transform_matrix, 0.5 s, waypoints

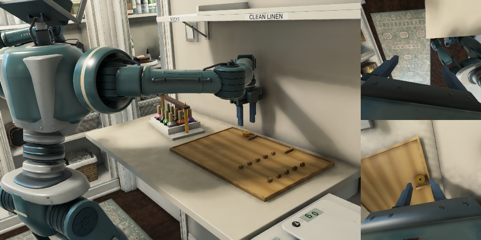R 505 -418 69, -1 0 -100, 89 -45 0, 44. L 290 282 231, 0 0 -100, -64 -77 0, 110. Base. Camera -594 -876 483, 78 53 -32, 54 -84 -8
right matrix: 0.452 0.892 -0.007 0.505 0.892 -0.452 -0.004 -0.418 -0.007 -0.004 -1.000 0.069; gripper: 0.044
left matrix: 0.772 -0.636 0.001 0.290 -0.636 -0.772 0.001 0.282 0.000 -0.001 -1.000 0.231; gripper: 0.110
base: 0.000 0.000 0.000

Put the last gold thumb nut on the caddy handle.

right matrix: 0.453 0.892 -0.005 0.502 0.892 -0.453 -0.006 -0.419 -0.007 -0.002 -1.000 0.026
